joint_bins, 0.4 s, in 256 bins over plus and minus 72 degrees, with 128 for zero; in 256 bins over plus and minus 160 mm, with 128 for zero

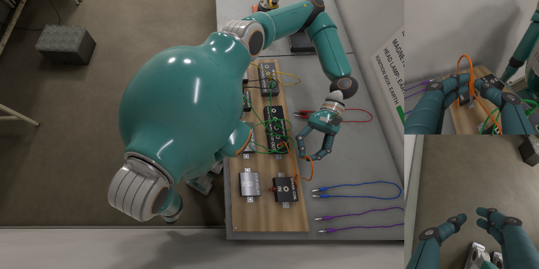R joints 21 0 125 23 90 42 20, -128 -315 360, -67 7 -74, -38 82 43, 17, tips 0 -18 145, 12 16 146, -12 16 146. L joints 44 77 -39 123 135 -39 22, 373 92 969, 1 -93 -36, -100 -2 2, 6, tips 0 12 145, 12 -10 146, -12 -12 146. Torso joints 452. Base. Camera 193 -199 1580, -22 29 -93, 86 50 -5

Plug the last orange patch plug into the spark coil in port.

128 128 128 128 128 128 128 34 128 128 128 128 128 128 128 128 128 119 93 127 110 126 127 101 0 128 128 128 128 128 128 128 128 128 128 128 128 128
